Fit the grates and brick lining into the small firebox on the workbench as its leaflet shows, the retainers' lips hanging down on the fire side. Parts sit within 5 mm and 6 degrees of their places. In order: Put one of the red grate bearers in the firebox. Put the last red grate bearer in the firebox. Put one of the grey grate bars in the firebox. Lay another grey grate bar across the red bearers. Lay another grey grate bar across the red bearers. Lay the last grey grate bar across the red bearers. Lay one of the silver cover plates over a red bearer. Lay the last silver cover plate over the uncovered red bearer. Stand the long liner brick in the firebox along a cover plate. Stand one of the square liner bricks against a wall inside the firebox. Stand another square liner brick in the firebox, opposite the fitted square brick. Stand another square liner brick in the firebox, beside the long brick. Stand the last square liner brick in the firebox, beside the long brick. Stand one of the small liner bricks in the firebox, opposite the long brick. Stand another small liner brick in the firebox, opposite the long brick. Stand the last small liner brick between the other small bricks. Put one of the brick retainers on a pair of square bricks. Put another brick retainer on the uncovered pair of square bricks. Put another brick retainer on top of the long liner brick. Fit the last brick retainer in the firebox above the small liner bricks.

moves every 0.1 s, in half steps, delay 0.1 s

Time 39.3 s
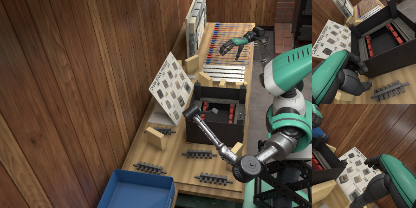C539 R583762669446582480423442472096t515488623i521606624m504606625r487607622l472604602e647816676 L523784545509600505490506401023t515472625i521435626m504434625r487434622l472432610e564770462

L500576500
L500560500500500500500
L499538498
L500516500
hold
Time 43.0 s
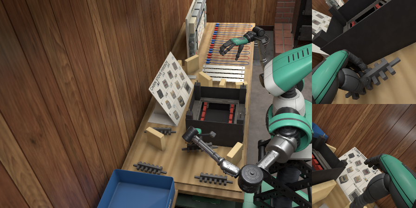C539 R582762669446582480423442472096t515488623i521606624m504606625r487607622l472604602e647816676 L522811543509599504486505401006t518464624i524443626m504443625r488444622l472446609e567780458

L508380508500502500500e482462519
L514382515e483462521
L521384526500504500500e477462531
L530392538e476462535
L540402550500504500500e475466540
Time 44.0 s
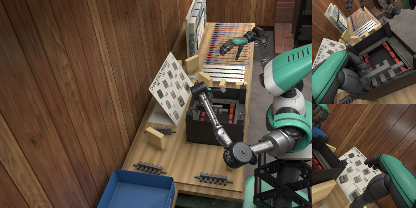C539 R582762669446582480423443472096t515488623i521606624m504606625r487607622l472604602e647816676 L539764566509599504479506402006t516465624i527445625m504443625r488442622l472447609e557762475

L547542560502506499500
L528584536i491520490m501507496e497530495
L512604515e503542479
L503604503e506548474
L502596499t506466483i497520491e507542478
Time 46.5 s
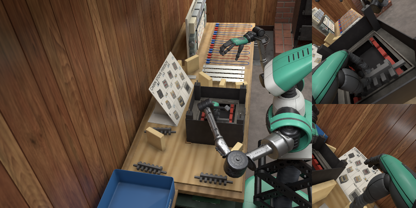C539 R583762669446582480423442472096t515488623i521606624m504606625r487607622l472604602e647816676 L548801577508599506465509407006t517465624i526444626m504442625r487445622l472447609e555776475

L502506499505518503500t501467484i495520490m500506497
L501506498503516503500
L501508498502512501500
L499512498i501521491m501507497
L499514498500502500500t503471486
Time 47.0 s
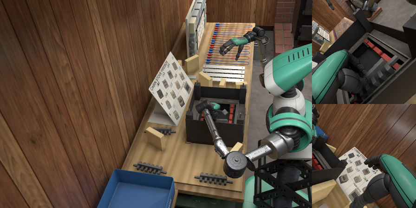C539 R583762669446582480423442472096t515488623i521606624m504606625r487607622l472604602e647816676 L548804577506599509452511413006t514462623i516440626m504442625r488448621l472447609e555779476

L501516496
L498516494t503474487m501510495r501506497
L498524494t504485493i504517494m500506497r500501500
L499518498r500499501
Lt500509505i504502500m499498502r499497503e501496496
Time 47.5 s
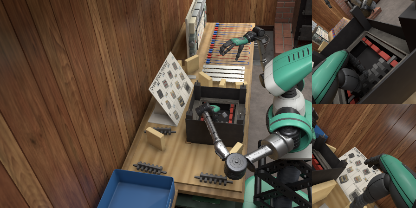C539 R583762668446582480423442472096t515488623i521606624m504606625r487607622l472604602e647816676 L548807577506599510452511413000t515451620i519444625m505446623r488451619l472447609e555781476

L501510498t499507505i500505500m499501502r499498502
Lt499504504i499505500
Lt500500501m500504501
Lt501490496i499508497m500502499
Lt502481492i499512495m501505498
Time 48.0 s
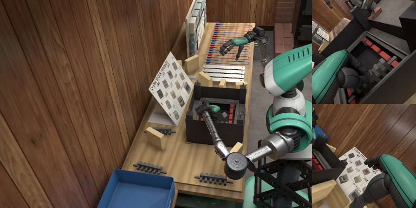C539 R583762669446582480423442472096t515488623i521606624m504606625r487607622l472604602e647816676 L548807577506599510452512413000t515458625i521447626m504447625r487449622l472447609e555780476

Lt502484494i499510496m500503498
L499508498t502489496i499509497m500501499r500499500l500499501
L499500498t501500498i500501498m500495500r500493500l499493501
L499490498t500513500i500492499m500491500r501492499l500490500
L501480498t500518500i500488499m500491500r500489500l500488500
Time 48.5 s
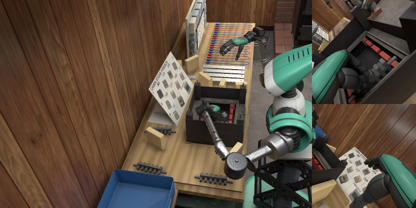C539 R583762669446582480423442472096t515488623i521606624m504606625r487607622l472604602e647816676 L548806577507599509452511413000t515458623i521445625m504444624r488443621l472441610e555780476

L502460499t500515501m500490501r500491500
L502436499t500507501i500494500l500495500
L499416496r500497500
L498406486e498456507
L495416464499496498500
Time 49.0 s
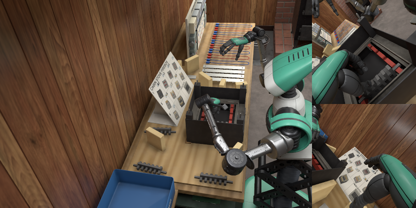C539 R583762669446582480423442472096t515488623i521606624m504606625r487607622l472604602e647816676 L548792576506599509452511413022t515472624i521434625m504434625r488434621l472432609e554775478

L489436435498494499500
L486468413498492499500
L485494403498492499500
L485516401495492497500
L483528401495492497500e553510433
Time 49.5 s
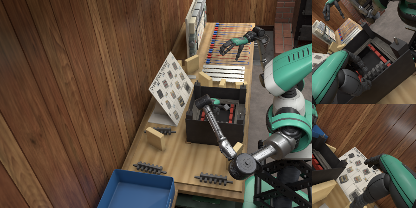C539 R583762668446582480423442472096t515488623i521606624m504606625r487607622l472604602e647816676 L545781557507599508458510410022t515472624i521434625m504434625r488434621l472432609e560771467

L483536403496492499500e558508435
L486538405496492499500e559510441
L484540405495490497500e561508447
L484538405495490497500
L484538405496492499500
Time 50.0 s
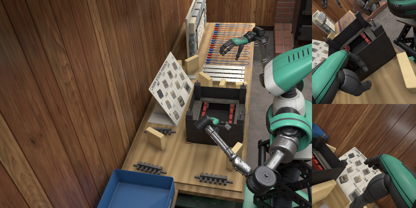C539 R583762669446582480423442472096t515488623i521606624m504606625r487607622l472604602e647816676 L541791531508600505466508406022t515472624i521434625m504434625r488434621l472432609e575774451

L484540407496492499500
L485536411498492499500
L487532417498494499500
L488528431496494499500
L490522447
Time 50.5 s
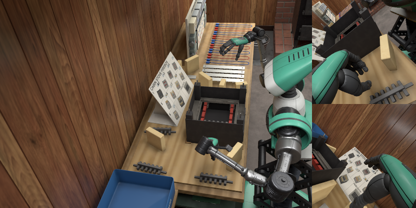C539 R583762669446582480423442472096t515488623i521606624m504606625r487607622l472604602e647816676 L537800508509600504472506404022t515472624i521434625m504434625r488434621l472432609e590774442

L493512467498498499500
L498504484
hold
L501500502
hold
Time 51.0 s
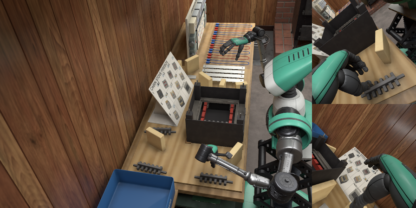C539 R583762669446582480423442472096t515488623i521606624m504606625r487607622l472604602e647816676 L536803501510599503474505404022t515472624i521434625m504434625r488434621l472432609e593773440

hold
hold
L498500501
hold
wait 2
L499532498
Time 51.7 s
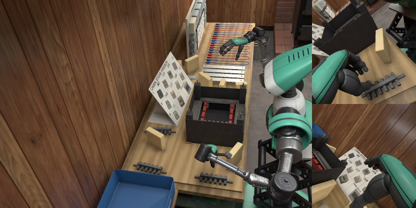C539 R583762669446582480423442472096t515488623i521606624m504606625r487607622l472604602e647816676 L536803502510600503474505404022t515472624i521434625m504434625r488434621l472432609e593773440

L497568497
L497592497
L497596497
L499580498
L500558500
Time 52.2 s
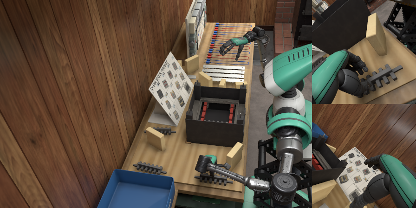C539 R583762669446582480423442472096t515488623i521606624m504606625r487607622l472604602e647816676 L535822501510599503474505404022t515472624i521434625m504434625r488434621l472432609e594775440

L500536500
L500522500
L500512500
hold
hold
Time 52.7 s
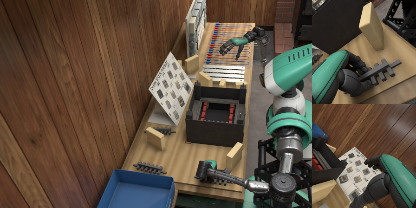C539 R583762669446582480423442472096t515488623i521606624m504606625r487607622l472604602e647816676 L535829501509600503474505404022t515472624i521434625m504435624r488434621l472432609e594776440

hold
Lt500494500i500505500m500503501r500505500l500506500
hold
Li500505500m500503501r500505500l500506500
Lt500495500i500505500m500504501r500505500l500506500
Lt500496500i500505500m500504500r500505500l500506500
Lt500500499i500505500m500504500r500505500l500506500
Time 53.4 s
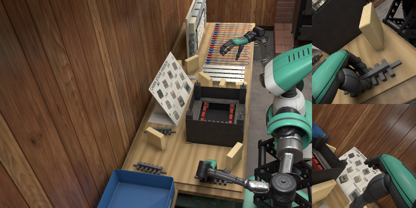C539 R583762669446582480423442472096t515488623i521606624m504606625r487607622l472604602e647816676 L535829502509600503474506404011t515465625i521441626m504438625r487441622l472441609e594776440

Lt500501499i500500499m500505500r500500499l501505500
Li500500499r500499499
Li500502499m500499500r500501499l500501500
Lt501487497i499509498m500501500l500499500
Lt503475491i499515495m500505498
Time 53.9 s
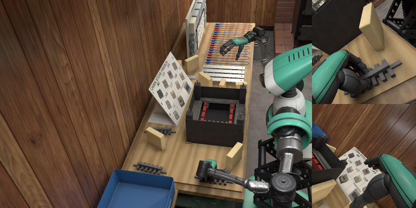C539 R583762669446582480423442472096t515488623i521606624m504606625r487607622l472604602e647816676 L535829502509600503473506404011t515467624i521441625m504441625r487441621l473446610e594776440

Lt504468485i499520492m500508497r501504499
L501500496r501505498
L501494496i498521491m501509496l500502499
L501484496
L501470496
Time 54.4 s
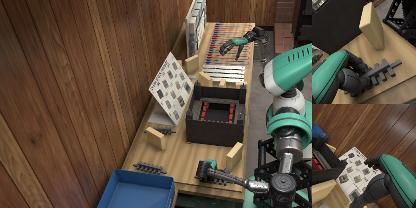C539 R582762669446582480423442472096t515488623i521606624m504606625r487607622l472604602e647816676 L535829501509600503474506404006t516463624i524442626m504442624r488441621l473445610e594776440

L502444499
L502418501
L502392506
L503382512
L504382524
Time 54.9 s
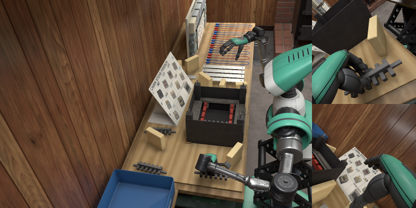C539 R582762668446582480423442472096t515488623i521606624m504606625r487607622l472604602e647816676 L535814501509600503474505404006t516464624i524443626m505442624r488442621l473447609e594774440

L509390541
L512400561e456494520
L516414578e454490522
L517428591500498500500
L519440598
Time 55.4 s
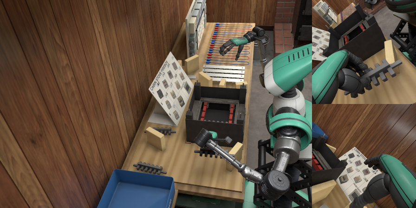C539 R582762668446582480423443472096t515488623i521606624m504606625r487607622l472604602e647816676 L537788513509600503474505404006t516464624i524443626m505442624r488442621l473447609e585773444

L520448602
L521458604502500499500t502469485i496521490m500507497
L521462606
L520464608e446480555
L522466608502498499500
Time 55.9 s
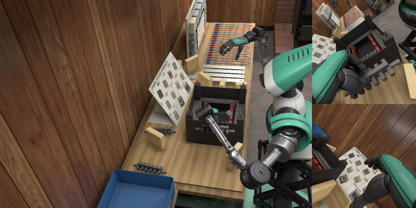C539 R582762668446582480423443472096t515488623i521606624m504606625r487607622l472604602e647816676 L542777540510599502474505403006t515463624i519442626m505443624r488443621l473447609e569771457

L522468608i502521491r500501500
L522472608
L520478610e459478575
L520490608e466480575
L519508607e472488569
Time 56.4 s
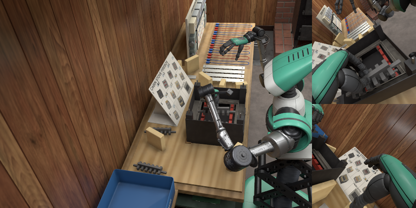C539 R582762669446582480423443472096t515488623i521606624m504606625r487607622l472604602e647816676 L547771569510599503475505403006t516463624i520442626m505442625r488443621l473447609e556764476

L517536591504500501500e479504555
L511568567e487526528
L506588538e493538506
L502590514e498542492
L499578498e502534485
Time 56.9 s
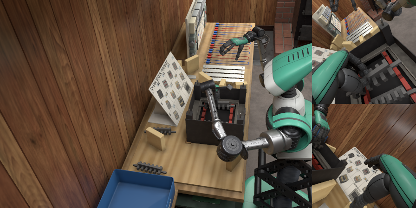C539 R583762669446582480423442472096t515488623i521606624m504606625r487607622l472604602e647816676 L551784590510599504475506403006t516463624i520442626m505442625r488443621l473447609e550767488

L499560496e504528483
L501534498e503516489
L502512499
hold
hold
